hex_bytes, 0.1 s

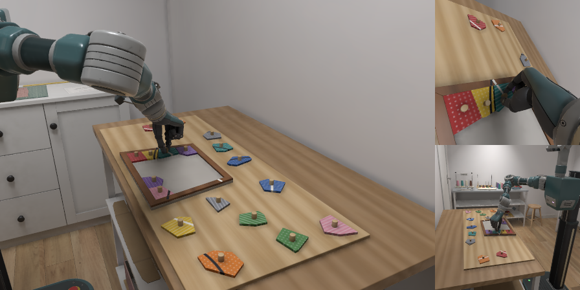R -164 420 1013, 0 100 0, 43 0 90, 2, tips 15 34 124, 16 57 126, 6 43 70, -10 41 62, -21 40 55. Base. Camera 460, 0 38 93, 100 1 0

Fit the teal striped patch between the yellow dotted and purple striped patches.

804802809800800800FFF80A7F1808806812807800800800800800800800800800800800800
